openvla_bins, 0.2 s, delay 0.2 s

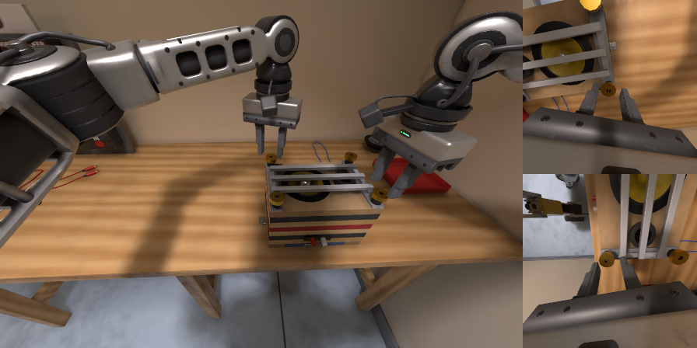R 237 18 331, 0 76 65, -23 -63 74, 36. L 22 -56 417, 0 76 64, -94 -22 26, 37. Base. Head 0 40. Camera 1303, 0 -77 -64

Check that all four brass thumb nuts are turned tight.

135 105 143 128 69 79 84 127 146 97 127 75 84 85 128 128 128 128 128
